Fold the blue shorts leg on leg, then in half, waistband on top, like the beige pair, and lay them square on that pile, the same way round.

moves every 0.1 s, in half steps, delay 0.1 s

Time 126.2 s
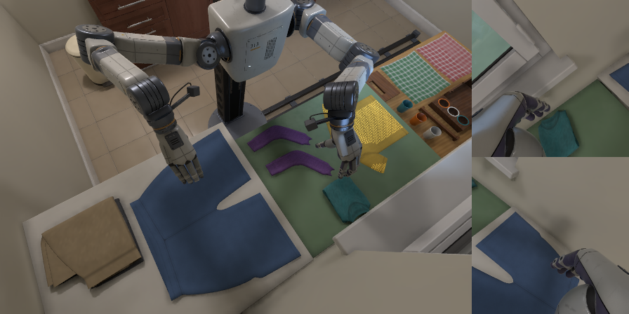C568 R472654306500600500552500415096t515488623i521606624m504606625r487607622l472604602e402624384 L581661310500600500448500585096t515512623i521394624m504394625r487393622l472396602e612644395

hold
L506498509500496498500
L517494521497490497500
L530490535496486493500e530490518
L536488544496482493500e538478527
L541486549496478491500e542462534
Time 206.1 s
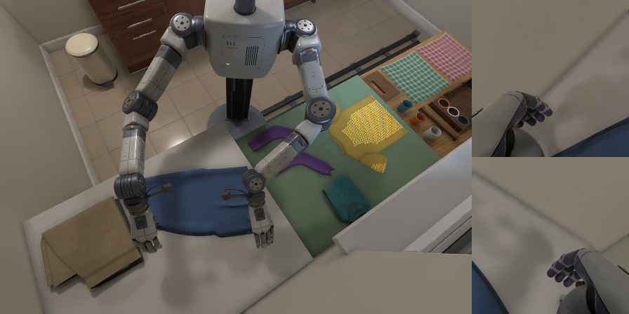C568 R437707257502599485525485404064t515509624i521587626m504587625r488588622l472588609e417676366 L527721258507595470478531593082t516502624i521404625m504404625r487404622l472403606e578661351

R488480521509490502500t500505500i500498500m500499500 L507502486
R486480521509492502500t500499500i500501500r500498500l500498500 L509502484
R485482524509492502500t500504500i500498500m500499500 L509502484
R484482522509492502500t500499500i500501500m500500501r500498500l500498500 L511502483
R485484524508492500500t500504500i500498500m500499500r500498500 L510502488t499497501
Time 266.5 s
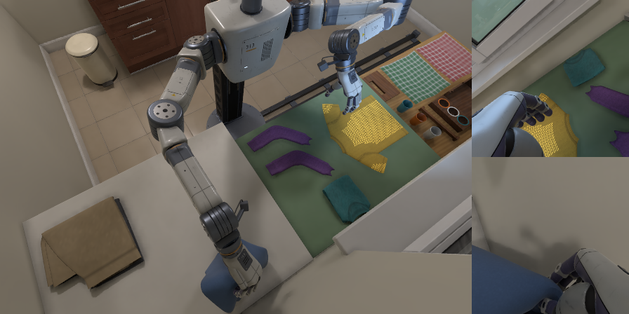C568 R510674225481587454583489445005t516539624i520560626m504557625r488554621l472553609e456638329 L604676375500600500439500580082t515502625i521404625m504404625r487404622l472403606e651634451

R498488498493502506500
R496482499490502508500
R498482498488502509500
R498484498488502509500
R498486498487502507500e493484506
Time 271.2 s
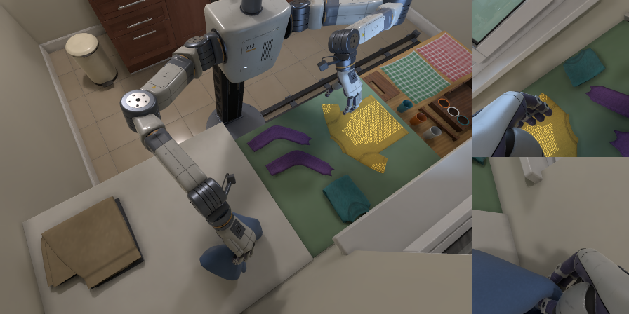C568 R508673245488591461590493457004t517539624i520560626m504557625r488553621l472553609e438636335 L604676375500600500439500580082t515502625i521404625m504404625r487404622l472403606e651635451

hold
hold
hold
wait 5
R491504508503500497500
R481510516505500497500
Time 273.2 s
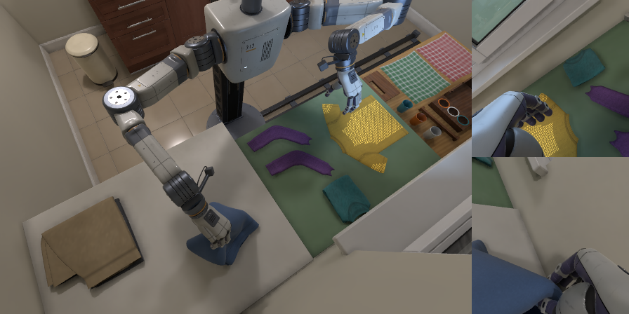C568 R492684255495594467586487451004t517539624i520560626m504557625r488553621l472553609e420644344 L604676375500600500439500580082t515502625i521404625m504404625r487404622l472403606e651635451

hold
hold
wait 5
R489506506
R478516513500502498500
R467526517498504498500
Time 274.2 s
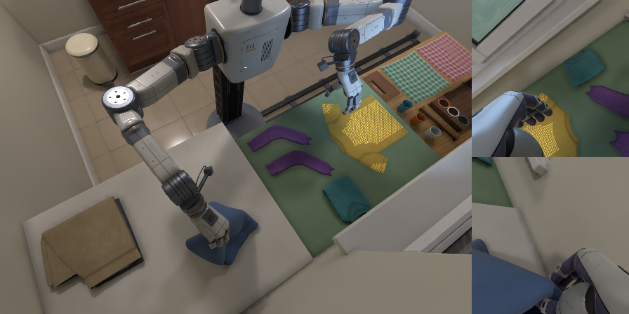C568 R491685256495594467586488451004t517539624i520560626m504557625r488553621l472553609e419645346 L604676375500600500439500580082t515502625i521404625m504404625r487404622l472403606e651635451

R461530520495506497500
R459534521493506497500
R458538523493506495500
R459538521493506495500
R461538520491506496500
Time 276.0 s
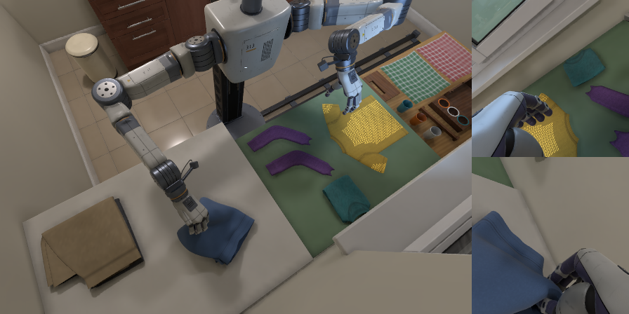C568 R474701265497591458580477444004t516539624i520560626m504557625r488553621l472553609e404654360 L604676375500600500439500580082t515502625i521404625m504404625r487404622l472403606e651635451

R490528521504508491500
R490530522506508491500
R490532522506510489500
R492534522508512488500
R492536522507518484500
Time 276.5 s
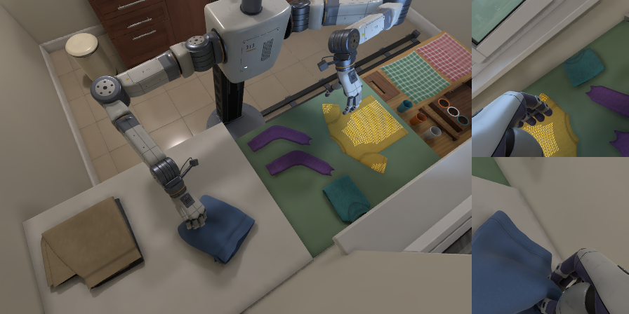C568 R472708269502592462573473438004t516539624i520560626m504557625r488553621l472553609e401655364 L604676375500600500439500580082t515502625i521404625m504404625r487404622l472403606e651635451

R494536522508524480500
R496536521508526478500
R496536521508526478500
R498534519508524480500
R499532516506522480500
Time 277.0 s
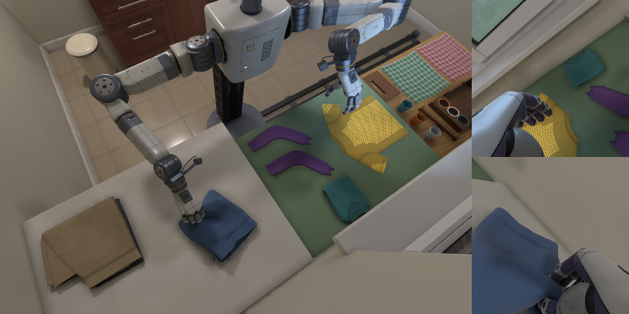C568 R472717275511594467554466423004t516539624i520560626m504557625r488554621l472553609e399657368 L604676375500600500439500580082t515502625i521404625m504404625r487404622l472403606e651635451

R501528514506520482500
R501524512505518487500
R500516508
Rt503529486
hold
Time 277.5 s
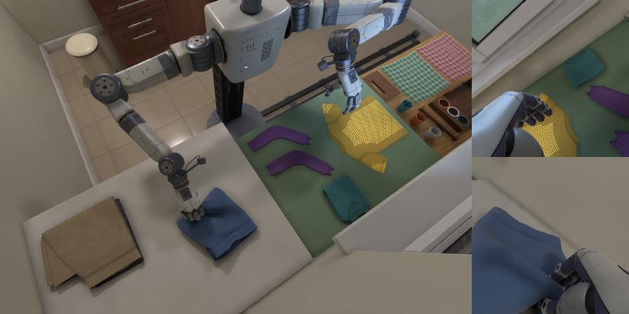C568 R472721278516593468542464417005t515539624i520560626m504558625r488554621l472553609e399657368 L604676375500600500439500580082t515502625i521404625m504404625r487404622l472403606e651635451

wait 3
R498504500502500498500
hold
R500504500
R506504499 B500500498
R512504498500498502500 B500500495
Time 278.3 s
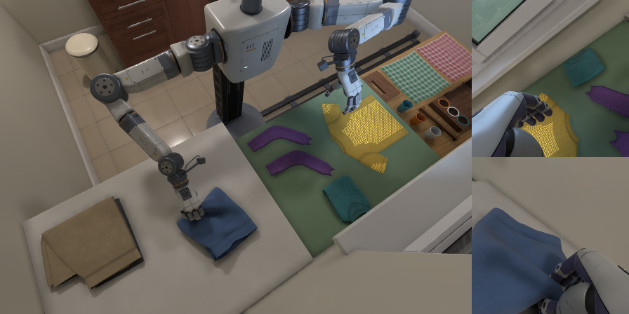C568 R472721278516593468541464417005t515539624i520560626m504558625r488554621l472553609e399657368 L604676375500600500440500580082t515502625i521404625m504404625r487404622l472403606e651635450

R519504494 B500500492
R527504492502496500500 B500500490
R535504491502494500500 B500500488
R541504491502494500500 B500500485
R547504490500492500500 B500500482
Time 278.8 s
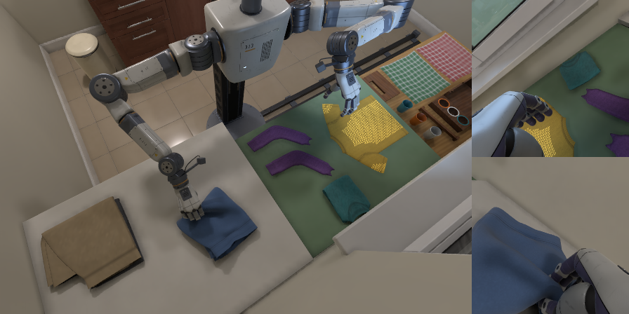C568 R472721278516593468542464417005t515539624i520560626m504558625r488554621l472553609e398657368 L602676372500600500442500582082t515502625i521404625m504404625r487404622l472403606e651635447

R551504489500492500500 B500500480
R556504486500490500500e528488457 B500500479
R560502485502490500500e533488452 B500500478
R562502485502490500500e535486452 Le500498502 B500500477
R565504486502490500500e537490451 B500500475
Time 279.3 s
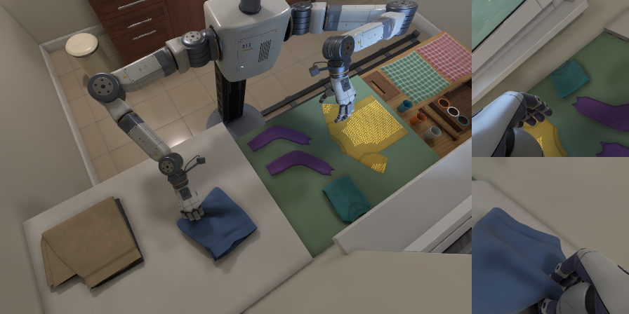C568 R472721278516593468542464417005t515539624i520560626m504558625r488554621l472553609e398654367 L595676365500600500449500586082t515502625i521404625m504404625r487404622l472403606e650634435

R567504486500490500500 B500500475
R567504486502490500500 B500500476
R564504484502490500500 B500500477
R562502485500490500500 B500500477
R561504487500490500500 B500500478
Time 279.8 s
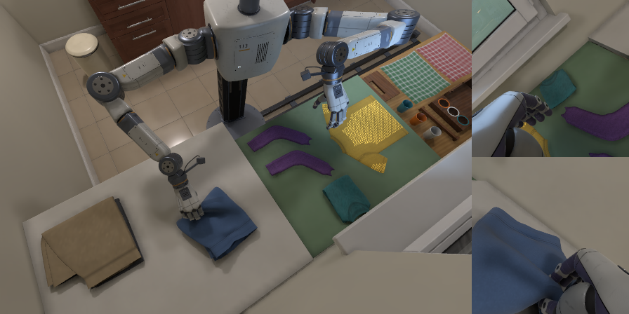C568 R472721278516593468541464416005t515539624i520560626m504558625r488554621l472553609e398653366 L587676359500600500456500590082t515502625i521404625m504404625r487404622l472403606e648634425

R555504488500492500500 B500500480
R548504488502492500500 B500500482
R545502488502494500500 B500500483
R539504490502494500500 B500500485
R533504493 B500500488
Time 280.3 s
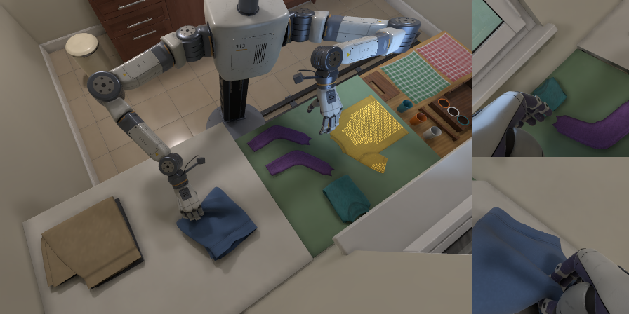C568 R471721278516593468541464416005t515539624i520560626m504558625r488554621l472553609e399653366 L580676354500600500463500593082t515502625i521404625m504404625r487404622l472403606e646634414

R525504495500496500500 B500500491
R518504496 B500500494
hold
hold
hold
R500500500500500500500 L498500498
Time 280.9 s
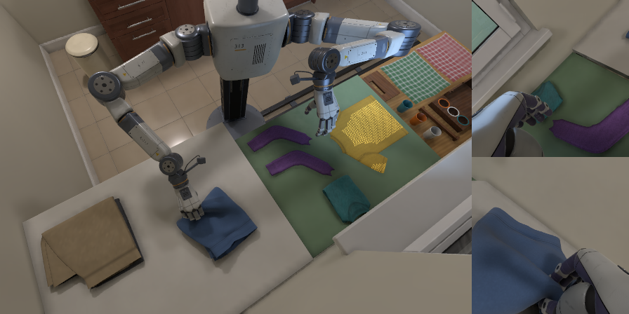C568 R472721278516593467541463417005t515539624i520560626m504558625r488554621l472553609e399653367 L578676353500600500464500593082t515502625i521404625m504404625r487404622l472403606e645634412

Rt503525488i500482493m500491496r500498499l500501500 L491502496498500498500
R498500502t501512495i501490496m500496498r500502500l500505500 L482504492496502499500i500501500r500501500
R497502503t500499500i501498499m500501500r500505501l500506500 L475508489493502497500t500495501i500503501m500501500
R497500503t500493500i500503499m500505500r500508501l500508500 L471508488493502497500t500501500i499500500m501500500
R497500503t500492501i500504500m500505500r500508501l500507500 L469508488493502497500t500497500i500502500m500501500
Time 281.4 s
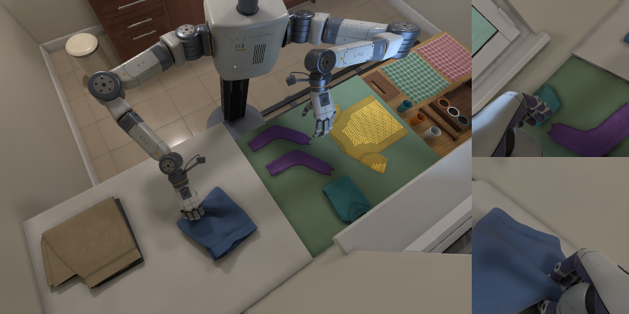C568 R471721278516593467541463417008t515537624i521560626m504559625r488558621l472558609e399653367 L575676351501600497465503594079t515500625i521406626m504404625r487404622l472403606e643634409

R499500504t499491501i500504500m500506500r500507500l500507500 L466508487491502498500t500503499i500498499r500501500l500501500
R499500504t500493500i500505500m501506500r500505500l500506500 L462510486489502498500t500496500i500501500m500502500
R499498504t500495500i500506499m501507500r500504500l500506500 L460510484489502496500t500501500m501500500
R497498503i500507499m501507500r500504500l500505500 L459510482489502496500i500501500m500501500l500501501
R497498503t500496500m500506500r500505500l500506500 L457512482489502496500t500501500r500501500l500500501e465492458
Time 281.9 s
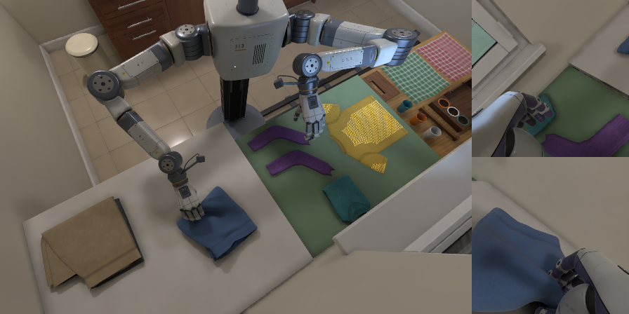C568 R471721279516593467541463417027t515526624i521568625m505569625r488567622l472569609e398653368 L567678347504599489467511594078t515499625i521406626m504405625r488405622l472404606e638633401

R497498503i500502501m499502500r500504500 L455512483489504496500l500502501
Rt500494500i500503501m499503500r500506500l500506500 L454512483489504496500t500501500l500501500
R497498503r500504500 L453512481489504496500t500496500i500503500m500501500
R497500505t500494500i500505500m500504500r500505500l500505500 L451514480487502497500t500499500i500501500r500501500
Rm500503500r500504500l500504500 L451514480487502497500t500496500i500503500m500501500
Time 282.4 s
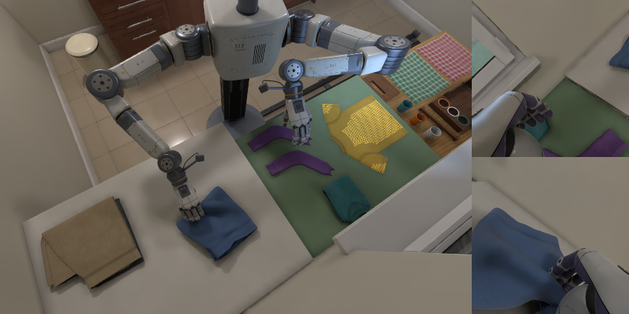C568 R470720280516593467541463417039t515520625i521574626m504574625r488575622l472577609e397653369 L556681343506598480470521593076t515499625i521408625m504406625r488406622l473409608e629632391

R499500504t500495500i500504500m500504500r500505500l500504500 L449514480487504497500t500501500i500499500m500501500l499497499
R499498504t500496500i500504500m500504500r500504500l500504500 L449512480487504497500e449498462
R497496505t500495500i500505500m500505500r500505500l500505500 L449514480487504497500t500501500i500500501r500501500
R497492505t500495500i500505500m500505500r500504500l500504500 L449512480487504495500i500501500
R495486505t500495500i500504500m500505500r500504500l500504500 L448514478487504495500t500502500i500499500
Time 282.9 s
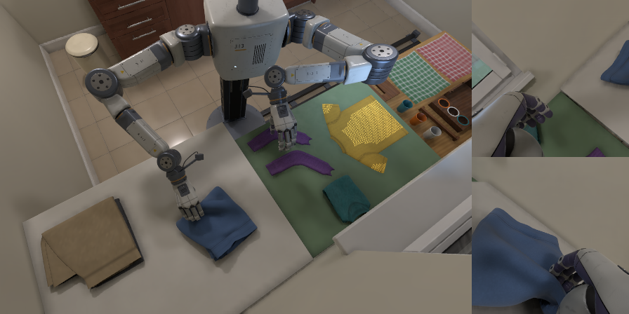C568 R470720281516593467541463417055t515512625i521582626m504582625r487582622l472584609e396653370 L543684337509595469473532591075t515499625i521408626m504407625r488407622l472406608e614633379

R495478505t500495500i500504500m500505500r500504500l500504500 L448514478487504495500t500497500i500502500m500501500
R493474506t500495500i500505500m500505500r500505500l500504500 L448514478487502497500t500499500i500501500r500501500l500501500e442504469
R493472508t500496500i500505500m500504500r500505500l501501500 L451514480487502497500t500495500i500503500m500502500
R492470510l500502499 L449514480487504497500t500500499i500500499m500501500
R488470509491506496500 L451514480487504497500t500497500i500501500m500502500
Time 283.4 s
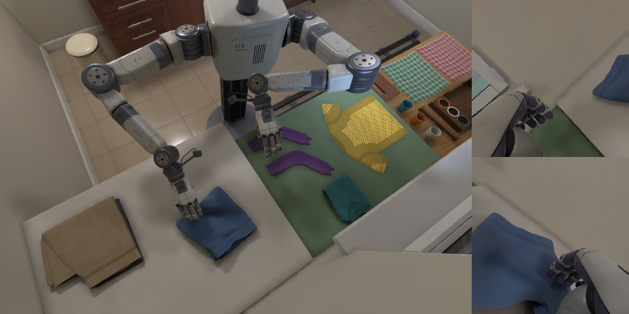C568 R468714282516593467541463417067t515506625i521588626m504588625r487588622l473589609e395650372 L532687332511591460477542588071t515496625i521410626m504409625r488408622l473410609e603634373

R486470509484512491500 L451514482487504497500t500501500i500499500m500501500r500501500
R479470508475518489500l500501500 L453512481487502497500e445506483
R475468507470520486500 L453512481487502497500l499497499e446504485
R471470506468520484500 L455512481489504496500
R470474504468520484500 L455512483489504496500r500501500
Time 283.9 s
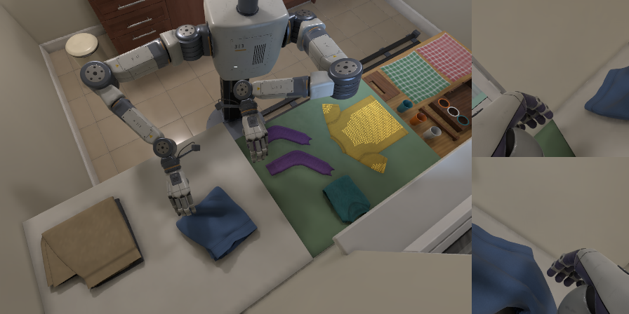C568 R463706284519583448526445421068t515505625i521589626m504588625r487589622l472591609e388657381 L520690327513586450480552583072t515497625i521410625m504410625r488409622l473410609e588637368

R472480502473520489500 L458514484489504496500t500496500i500503500m500501500e454528487
R471486500480520492500 L460512484489502496500t500501500i500499500m500501500e466542487
R471492498489518496500 L464512483491502496500t500496500i500502500m500502500e469552488
R469496498495516497500 L466510485491502498500t500500499m500501500r500501500l500499500e476554491
R469496498500516500500 L466508487491502498500t500495500i500504500m500501500e474548493
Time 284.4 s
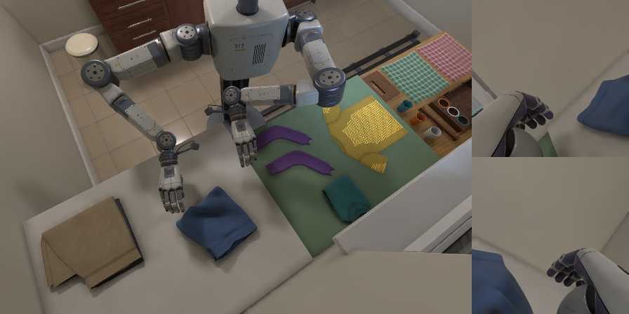C568 R457703283515574434512433427068t515505625i521589626m504588625r487589622l472591609e387659384 L512693323515581444484558580068t515495625i521411625m504411625r488410622l473410609e581643366

R471496498500514500500 L469508488491502498500t500501500i500501500e476550495
R475496497500512500500 L471508490491502498500i500499500e477540497
R479500496500510500500 L476508491494502499500e483532497
R487502497 L486506493496502499500e490518500
L493500497
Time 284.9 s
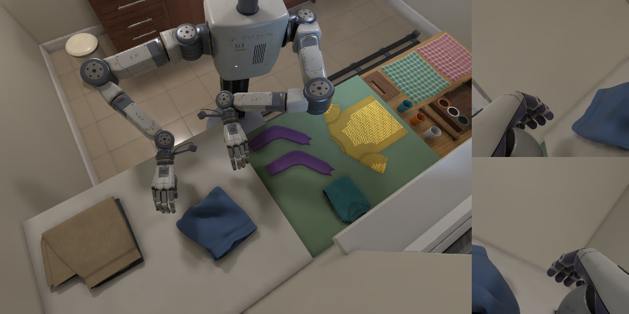C568 R450702283509574433504433426068t515505625i521589626m504588625r487589622l472591609e386658386 L505694321515578439486563576068t515494625i521412625m504412625r488410621l473409609e575654364

R498500500
hold
L500500500
R498502498502500502500 L497502497
R495500495504500501500 L492504490502502502500e500514500
R492500490509498502500 L485506485505502503500e498526500
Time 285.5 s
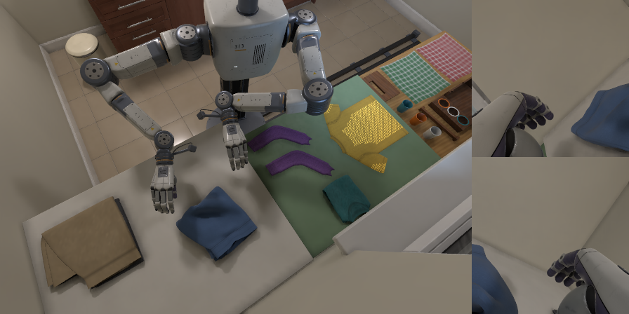C568 R450702283508574433504433426068t515505625i521589626m504588625r487589622l472591609e386659386 L504695320515577438486563576068t515495625i521411625m504412625r488410621l473409609e575655364

R489500486511496502500 L482506481507504505500e496528501
R486500484513496503500 L477508478509504502500e494530501
R486500484515496503500 L477510476509504502500e497540503
R484500483515496503500 L474512475509506504500e493544504
R484500483515496503500 L476514474509506504500e493548506
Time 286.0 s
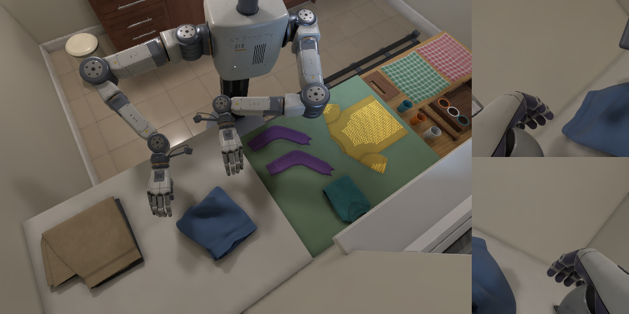C568 R447702280508580440507440421068t515505625i521589626m504588625r487589622l472591609e386657386 L500696316512581443487559580068t515495625i521411625m504412625r488410621l473409609e574661365

R484500481515496505500 L474516473511506504500e487538505
R484500483517494504500 L473518471511504504500
R484502483517494503500 L471520469509504504500
R484500481515496503500 L471524469509504504500
R486500483515496503500 L471526469509504502500
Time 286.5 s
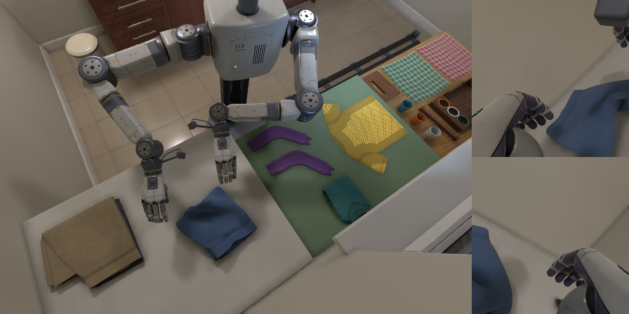C568 R443703276508588453513452413068t515505625i521589626m504588625r487589622l472591609e387655384 L493701309507586450489551586068t515495625i521411625m504412625r488410621l473409609e569670366

R488500484513496503500 L471528469511504502500
R489500486513496503500 L473528469509504502500
R489500488511496502500 L476530472509504502500
R492498491509498502500 L483532477508502500500
R495500497 L488532484508502500500
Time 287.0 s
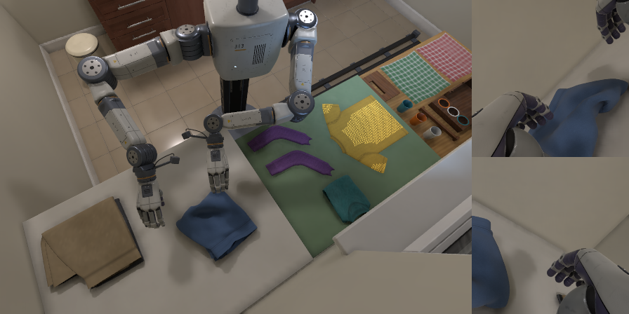C568 R440703273507592462517462409068t515505625i521589626m504588625r487589622l472591609e388653381 L486708302504590457491543590068t515495625i521411625m504412625r488410621l473409609e563672367

L496532489506502501500
L498534492506500501500e495508503
L501534494506500501500
L499534496506500501500
L501530496
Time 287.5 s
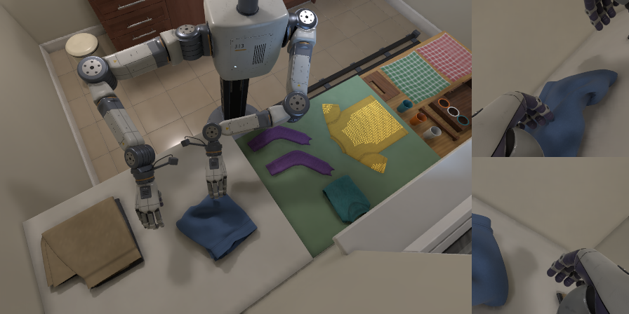C568 R440703273507593463517463409068t515505625i521589626m504588625r487589622l472591609e388652381 L485715300504592462491539592068t515495625i521411625m504412625r488410621l473409609e561674367

L502528498502500502500
L501522494502500502500e497524507
L502518489e498526509
L501510485e493520508
L503504485
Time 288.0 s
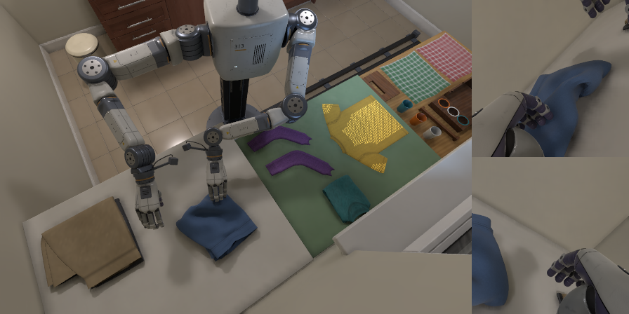C568 R440703273507593463517463409068t515505625i521589626m504588625r487589622l472591609e388652381 L485721298503593464491536593068t515495625i521411625m504412625r488410621l473409609e560680369

L503506483
R500502498 L502506481
L504506479
L504506479
L504506479
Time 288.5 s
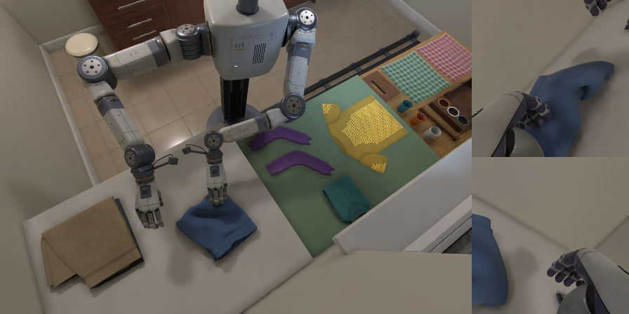C568 R440703273507593463517463409068t515505625i521589626m504588625r487589622l472591609e388652381 L486721295503594465491535593069t515496624i521411625m504412625r488410621l473409609e558680369

L504506479
L504506479t501498500
L504506481
L502506481
L504504481
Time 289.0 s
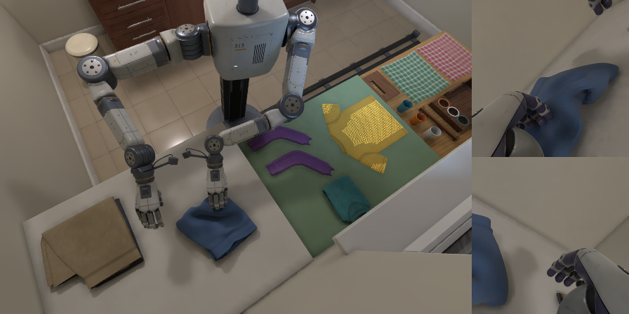C568 R440703273507593463517463409068t515505625i521589626m504588625r487589622l472591609e388652381 L486721291503594465491535593068t515495624i521412625m504412625r488410621l473409609e557679369

L503504483t500498500
hold
hold
Li500499500
L502504498
Lt500497500r500505500l500504501
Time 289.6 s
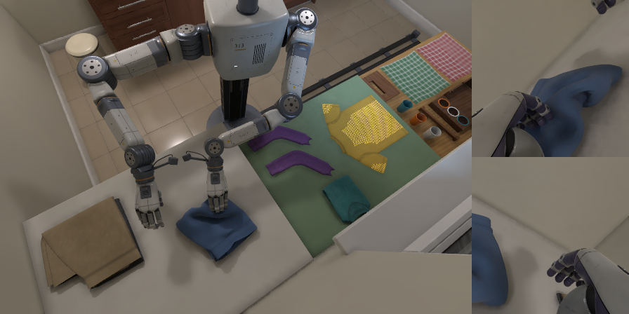C568 R440703273507593463517463409068t515505625i521589626m504588625r487589622l472591609e388652381 L486721289503594465491535593067t515494624i521412625m504412625r488411621l473409609e556679369

Lt500493500i500502500m500502500r500507500l500506501
L502504500t500488500i500505500m500503500
Lt501481499i500510500m500506500r500504500l500503500
L500502502t500486499m500506500r500504500l500504500
Lt500493499i500506499m500506499r500506500l500506500
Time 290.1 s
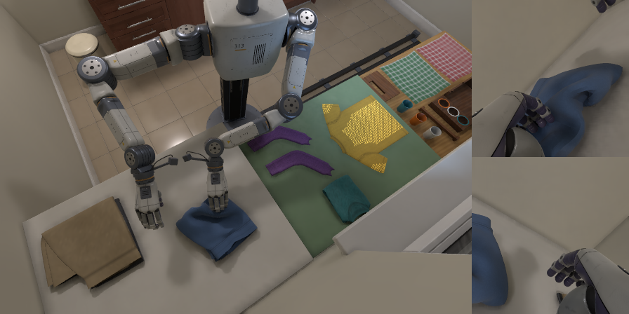C568 R440703272507593463517463409068t515505625i521589626m504588625r487589622l472591609e388652381 L486722289503593464491536593046t516480624i521419626m504416625r488418622l473416610e556679369

Li500504500m500506500r500508500l500508500
Lt500501501i500503500m500505500r500507500l500507500
Lt500502500i500501500m500502500r500504500l500503500
Lt500506501i500498500m500498500r500497500l500497500
L500502502t500510500i500494500m500495500r500492500l500492500
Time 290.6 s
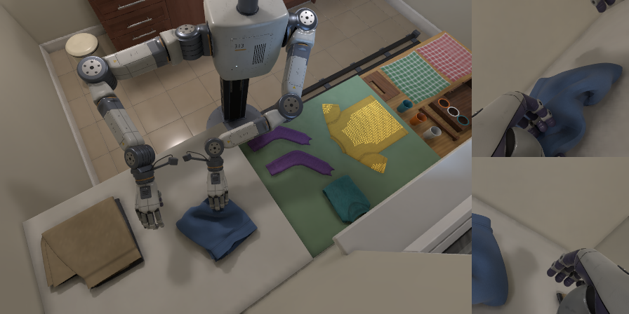C568 R440703272507593463517463409068t515505625i521589626m504588625r487589622l472591609e388652381 L486722289503593464491536593040t515479624i521424625m504423625r488426622l473424610e556679369

Lt500510500i500494500m500495500r500491500l500492500
L500502500l500494499
Lt499504500
Lt499504501
Lt499504501
Lt500501500i500501500m500502500r500502500l500502500
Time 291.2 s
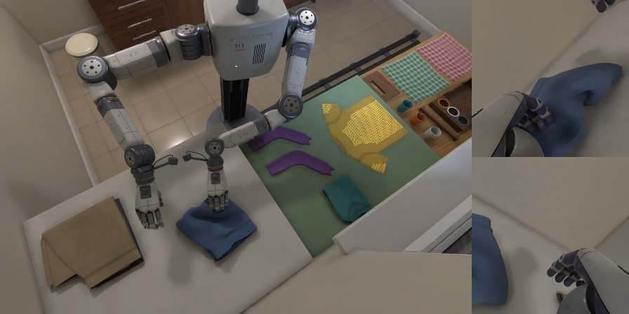C568 R440703273507593463517463409068t515505625i521589626m504588625r487589622l472591609e388652381 L486722289503593464491536593053t515486624i521419625m504418625r488418622l473415609e556679370

Lt500499500m500500501r500505500l500506500
L500504502t500495500i500503500m500501500r500506500l500506500
Lt500491500i500504500m500502500l500505500
Lt501485498i500507499m500504499r500503500
L500502498t501483497i500509499m500506499r500503500l500503500
Lt500490498r500504500l500504500
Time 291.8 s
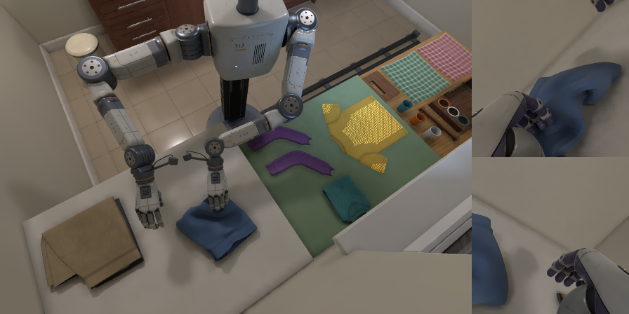C568 R440703272507593463517463409068t515505625i521589626m504588625r487589622l472591609e388652381 L486723289503593464491536593036t516475623i521425625m504422625r488424622l473422609e556680370

Lt500497500i500504500m500504500r500505500l500505500
Lt499502501m500503500r500505500l500505500
L500502502t500503501
Lt500505501i500499501m500501501r499500500l500500501
Lt500508501m500502501r500498500l500498500
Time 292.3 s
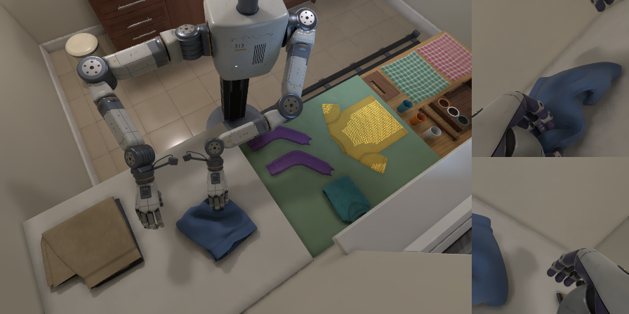C568 R440703272507593463517463409068t515505625i521589626m504588625r487589622l472591609e388652381 L486723289503593464491536593027t515471623i521430624m504427624r488430622l473428609e556680370

L500502500r500498500l500498500
Lt500499500i500501500m500501500r500504500l500504500
L498504502t500488498i500505499m500501499l500504500
Lt501481496i500508498m500503499
Lt501482496i500508498m500504499l500502500
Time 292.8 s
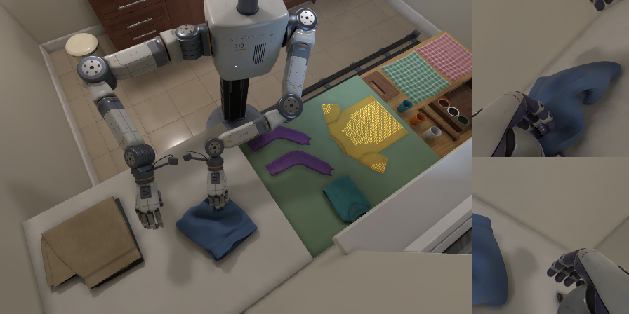C568 R440703273507593463517463409068t515505625i521589626m504588625r487589622l472591609e388652381 L486723290503593464491536593029t515474624i521431625m504429625r487432622l473430609e556680370

Lt502483495i500509498m500506499r500502500l500502500
Lt501490497m500505499r500503500l500503500
L500502502t501489496i500509498m500505499r500503500l500503500
Lt501492497m500504499r500503500l500503500
L500504502t500494498i499507499r500503500l500503500
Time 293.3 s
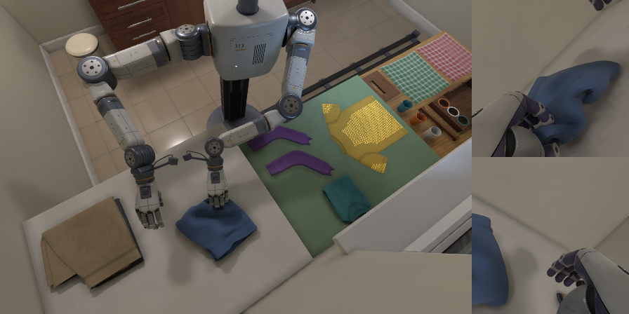C568 R440703272507593463517463409068t515505625i521589626m504588625r487589622l472591609e388652381 L486723290503593464491536593006t517458621i521437624m504435624r487436622l473434609e557680370

Lt500497499i499505499m500502500r500503500
Lt499500500i500504499l500502500
Lt499502501i500502500m500501501r500502500
Lt499503501i500501500
Lt499504501m500499500r500502500l500501500
Lt500503501
Lt500502501i500500501l500501500
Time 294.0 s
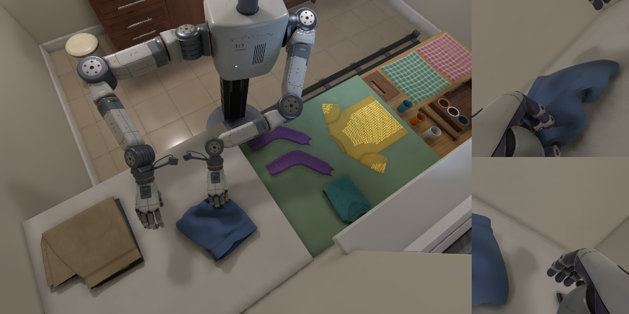C568 R440703273507593463517463409068t515505625i521589626m504588625r487589622l472591609e388652381 L486724290503593464491536593011t515463623i521438625m504436625r487439622l472438609e557680370

L500502500t500502501m500500501
hold
Ll500501500
Lm500501500r500501500
Ll500501500
hold
Ll500499500
Lt500501500i500501500m500501500r500499500
Lt500495499i500504499r500502500l500501500
Lt501490497i500507498m500503499
Lt501486496i500508498m500504499l500502500
Lt501486495i500509497m500504498
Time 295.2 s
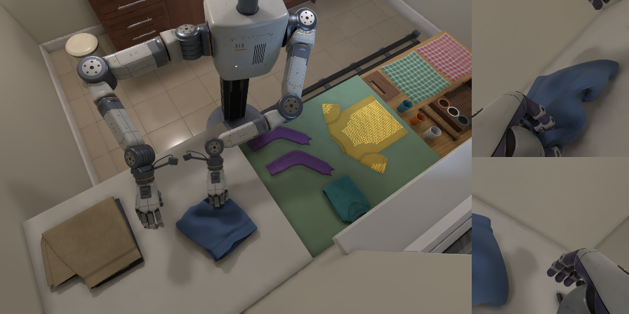C568 R440703273507593463517463409068t515505625i521589626m504588625r487589622l472591609e388652381 L486724290503593464491536593009t515463623i521440625m504437625r487442622l472440609e557680370

Lt502480492i499513496m500506498l500501500
Lt503478490i499515494m500507497r500502499l500501500
Lt503477489i499516494
Lt503477489m501507498l500501500
Lt503477489r501502500
Li499517494r501503500l500501500
Lt503476489m500508497l500501500
Ll500501500
Li499518493r500503499l500501500
Lt503475488m500508497l500501500
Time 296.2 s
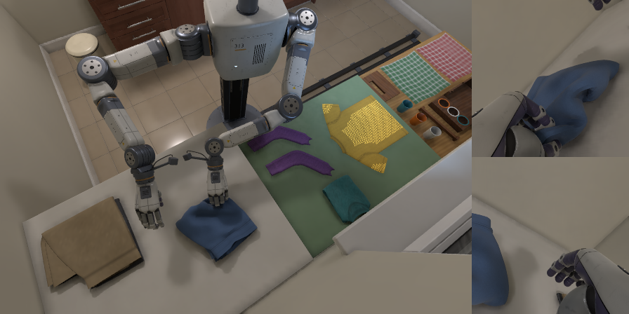C568 R440703273507593463517463409068t515505625i521589626m504588625r487589622l472591609e388652381 L486723290503593464491536593004t515459622i520440626m504439625r487443623l472443609e557680370

Ll500501500
Lr500503499
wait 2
L500496502
L501488504r501503499
L501480506
L504476507m501508497
L504474511i501519493
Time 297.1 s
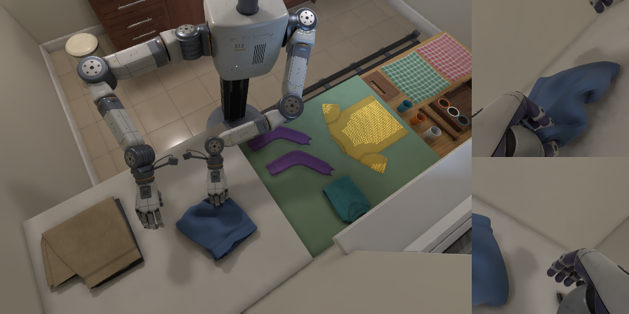C568 R440703272507593463517463409068t515505625i521589626m504588625r487589622l472591609e388652381 L486721291503593464491536593003t515459622i519440626m504440625r487444622l472444609e558679369

L510476516r500503499l500501500e521486492
L513478522
L518480527t503475488m500508497
L521484530
L521488532r501503499
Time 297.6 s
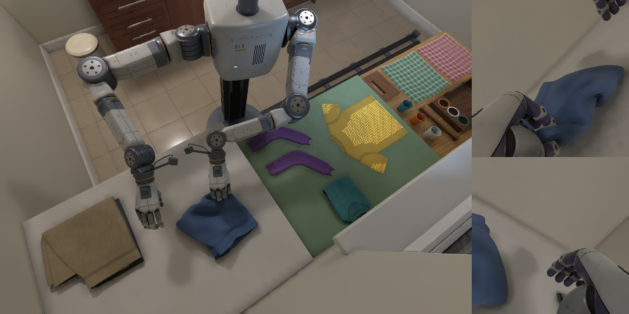C568 R440703272507593463517463409068t515505625i521589626m504588625r487589622l472591609e388653381 L489716296503593464491536593003t516459623i522441626m504440625r487444622l472445609e564678368

L521492530m500508496
L521496530i498519492
L520498528r500503499
L520498528t503474488
L518498527
